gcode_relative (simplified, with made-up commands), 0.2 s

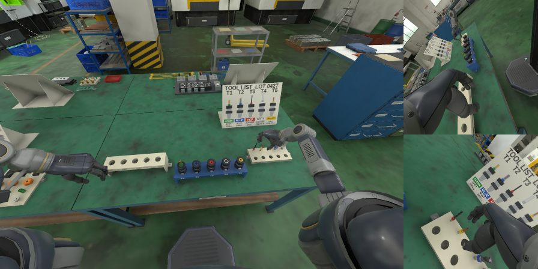R 547 -422 91, 0 -1 -100, 90 43 0, 50, tips 15 14 124, 24 79 125, 6 79 125, -10 40 66, -21 39 60. L 341 373 256, 0 0 -100, -25 97 0, 40, tips 15 -19 124, 24 -74 125, 7 -74 125, -10 -40 66, -21 -39 60. Base. Camera 110 -7 743, 64 -6 -77, -9 -100 0

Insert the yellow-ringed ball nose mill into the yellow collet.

T1 G91 G1 X0.9 Y0.5 Z-15.9 A0.2 B0.0 C0.0 S27.2
T1 M100 (thumb) -0.1 7.5 0.0
T1 M100 (index) 0.0 -7.7 0.0
T1 M100 (middle) 0.0 -7.2 0.0
T2 G91 G1 X0.0 Y0.0 Z0.0 A0.0 B0.0 C0.0 S40.2
